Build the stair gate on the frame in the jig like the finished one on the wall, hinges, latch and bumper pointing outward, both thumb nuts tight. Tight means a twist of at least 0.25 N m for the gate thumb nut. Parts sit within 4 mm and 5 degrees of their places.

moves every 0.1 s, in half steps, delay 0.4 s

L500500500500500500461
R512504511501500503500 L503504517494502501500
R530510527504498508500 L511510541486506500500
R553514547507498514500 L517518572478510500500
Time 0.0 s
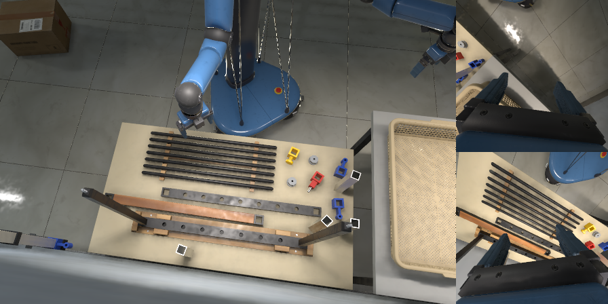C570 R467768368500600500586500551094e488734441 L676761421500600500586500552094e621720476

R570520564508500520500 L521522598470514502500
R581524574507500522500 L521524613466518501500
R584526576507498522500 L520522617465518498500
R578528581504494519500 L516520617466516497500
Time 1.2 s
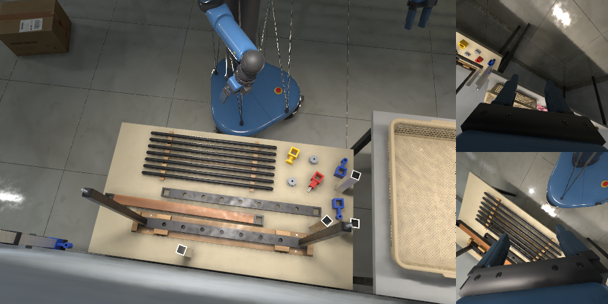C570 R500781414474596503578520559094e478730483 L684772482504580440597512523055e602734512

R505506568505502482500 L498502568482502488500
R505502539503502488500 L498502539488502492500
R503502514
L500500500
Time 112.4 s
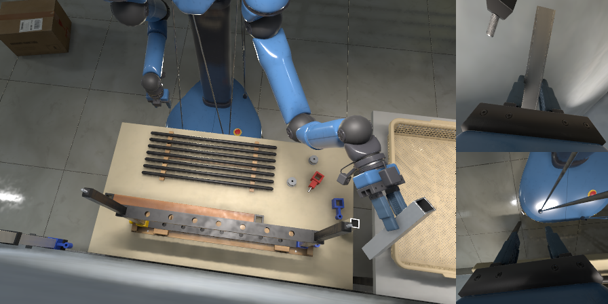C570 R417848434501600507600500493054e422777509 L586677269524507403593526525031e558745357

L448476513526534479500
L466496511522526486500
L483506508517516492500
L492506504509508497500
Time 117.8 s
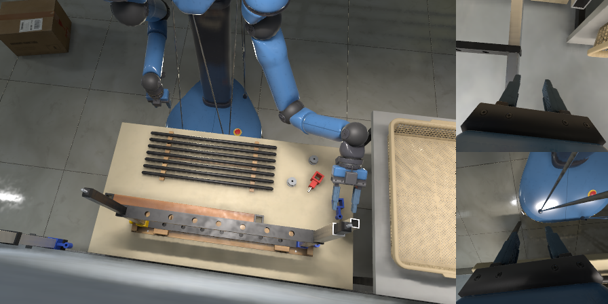C570 R417848434501600507600500493054e422777509 L587759291488545411598489481046e556784392

L553602518508492513500
L547604510512492515500
L534604499515496513500
L521586490516500508500
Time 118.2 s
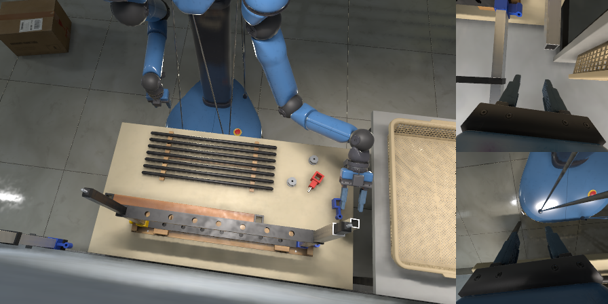C570 R417848434501600507600500493054e422777509 L600782296489547412598490483046e556787400

L510560485513506499500
L502534487508506496500
L499512494504502498500
hold
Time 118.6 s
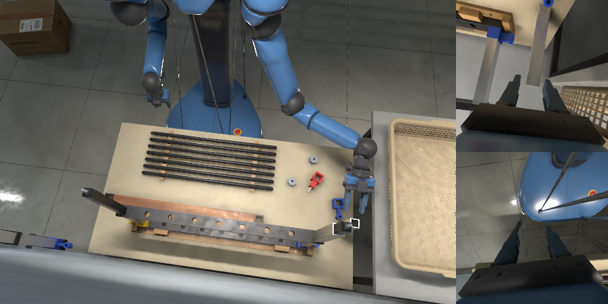C570 R417848434501600507600500493054e422777509 L608804296486554417599502485046e559786399

L500498500
hold
L498510492
L496528481
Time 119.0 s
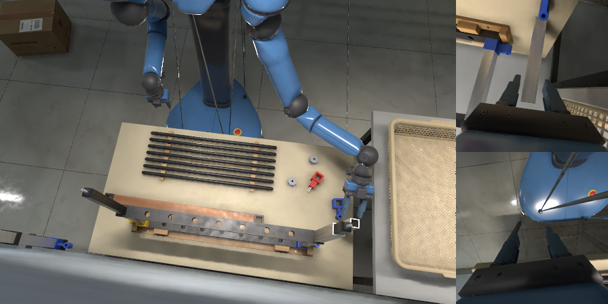C570 R417848434501600507600500493054e422777509 L609809294485558420598500482046e561784397

L495536475498502499500
L496536478
L496532481
L497526483
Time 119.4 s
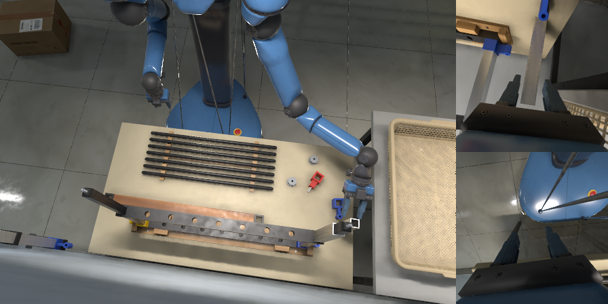C570 R417848434501600507600500493054e422777509 L608812292485558420598501482046e561783396

L498518489
hold
hold
L500500500501500498460
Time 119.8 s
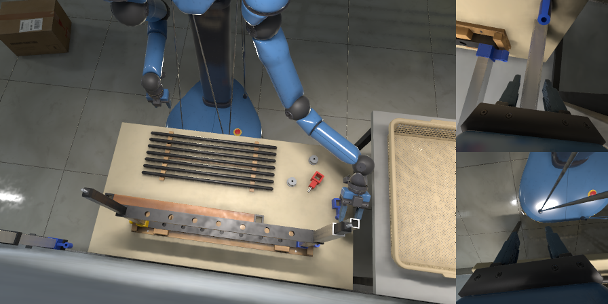C570 R417848434501600507600500493054e422777509 L607819287485557419598500481046e562781393

L500500500500500500460
L500498500500500500460
hold
hold
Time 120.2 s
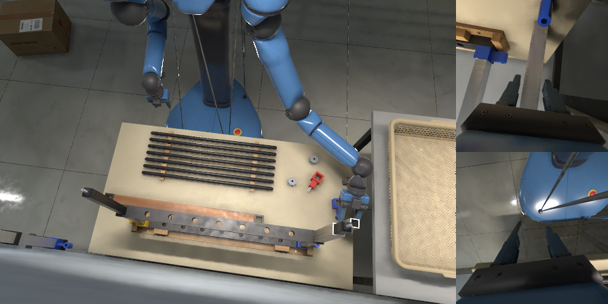C570 R417848434501600507600500493054e422777509 L607820287485557419598499481046e562781393

L500500500500500500466
hold
hold
hold
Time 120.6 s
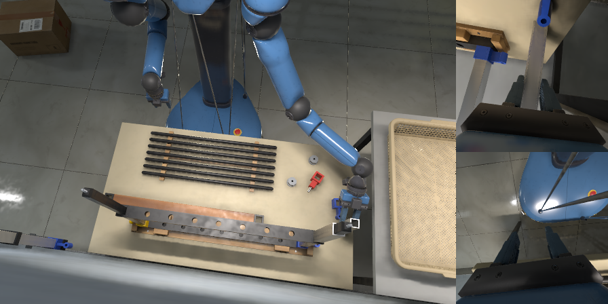C570 R417848434501600507600500493054e422777509 L607820287485557420598499481032e562781393

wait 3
L500472500
L501442498
L502420494
L503408485499502497500
L506396470500504493500
L506388458501506491500
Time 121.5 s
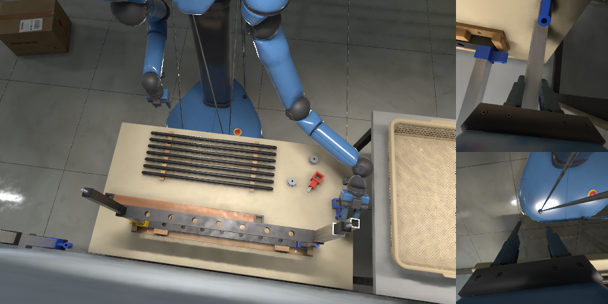C570 R417848434501600507600500493054e422777509 L607816287485558420598499482031e562781393

L504384455501506488500
L501384455502504487500
L494382455502504487500
L491380456502504487500
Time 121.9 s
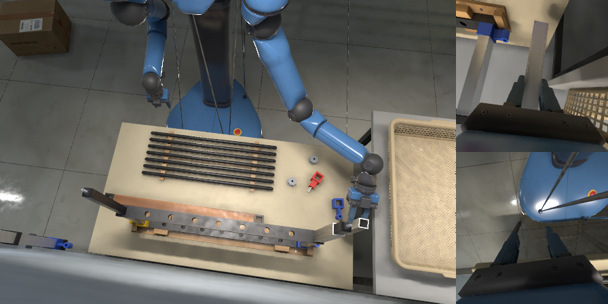C570 R417848434501600507600500493054e422777509 L608795282486559420598496480031e566775386

L486382459502502487500
L482384462502500487500
L474384463503500488500
L469382467502500489500
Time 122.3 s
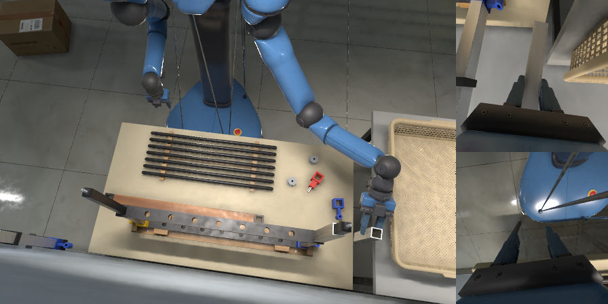C570 R417848434501600507600500493054e422777509 L608769272489561422596487476031e570762374

L464382471502500489500
L460384473501498488500
L456386475501498488500
L450388478502498489500
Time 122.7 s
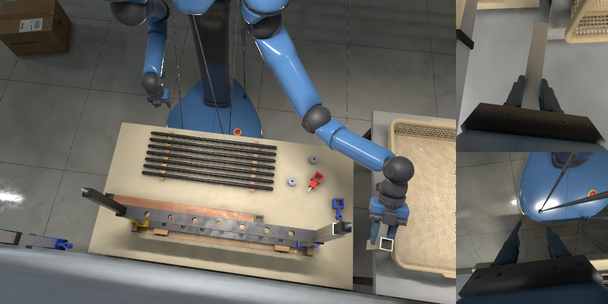C570 R417848434501600507600500493054e422777509 L604743263494564423594478475031e570746363

L443390484502496489500
L438392488501494491500
L432394490502494494500
L425398493502494494500
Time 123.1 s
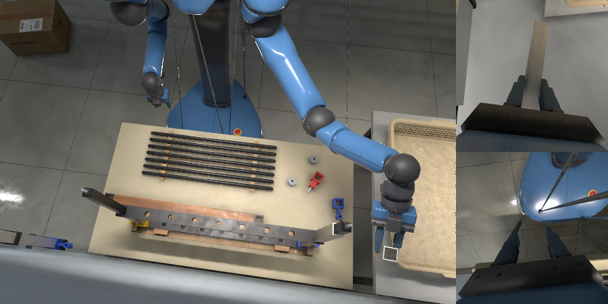C570 R417848434501600507600500493054e422777509 L594717257501565424592471475031e565729354

L420404497500494493500
L415408501501494496500
L408414504499494497500
L405420506499494497500
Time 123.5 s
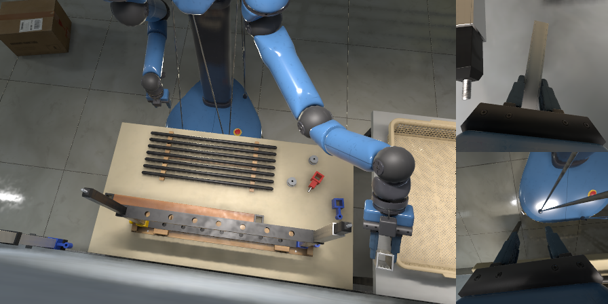C570 R417848434501600507600500493054e422777509 L580694254508567426591465479031e555712347

L399430507501494498500
L392436510500494500500
L388444512499494502500
L385452514499494502500
